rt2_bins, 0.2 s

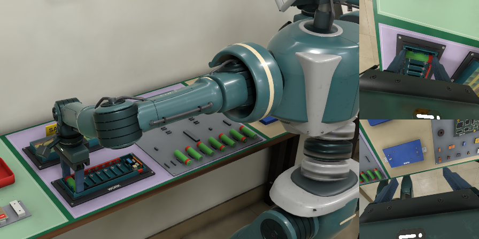R 313 -322 221, -1 -1 -100, -1 -100 1, 110. L 334 510 32, 0 0 -100, 100 0 0, 63. Base. Camera -739 1025 934, 67 -54 -52, -60 -80 5

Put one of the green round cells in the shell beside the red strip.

0 128 128 128 128 128 128 0 128 128 127 128 128 128 133 128 128 128
